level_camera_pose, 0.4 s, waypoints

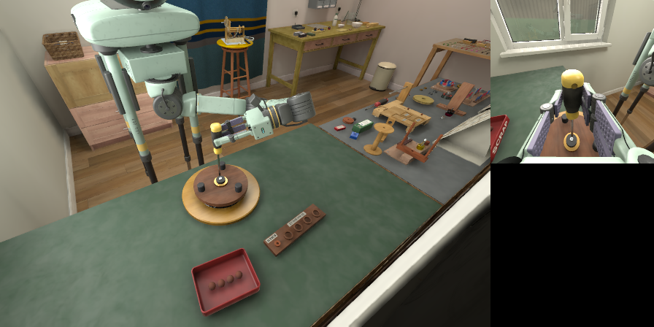R -66 374 530, -93 31 -17, -18 0 98, 32. Base. Camera 619, 1 67 74, 100 -2 0
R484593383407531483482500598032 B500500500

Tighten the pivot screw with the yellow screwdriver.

R484597383407532484483501599000
